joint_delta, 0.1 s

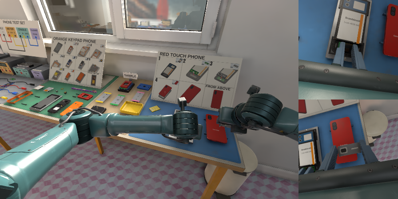R joints 73 40 -74 110 -137 83 67, 553 -143 807, 63 0 -78, 0 -100 0, 53. L joints 65 18 -78 105 -151 92 79, 513 13 752, 63 0 -78, 0 -100 0, 17. Torso joints 223. Base. Head 17 35. Camera 113 26 1168, 79 24 -57, 29 -96 0

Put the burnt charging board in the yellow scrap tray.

R500500500499500500500490 L499500501497504498499483 B500500500 E500500
